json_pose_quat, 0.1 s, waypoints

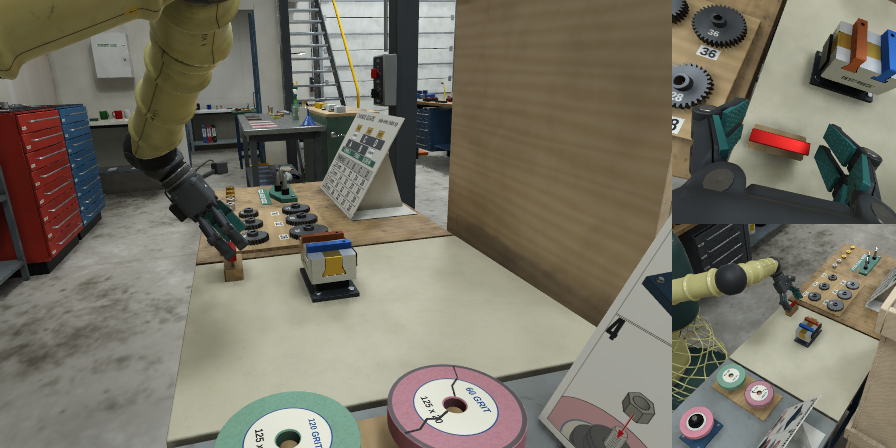R 702 124 69, 52 -21 -83, -37 -93 0, 95. Camera 394 -668 357, 54 78 -30, 81 -58 -3
{"arm": {"position": [0.702, 0.124, 0.069], "rotation": [0.056, 0.938, -0.182, 0.290], "gripper": 0.095}}

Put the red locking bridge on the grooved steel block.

{"arm": {"position": [0.701, 0.124, 0.063]}}
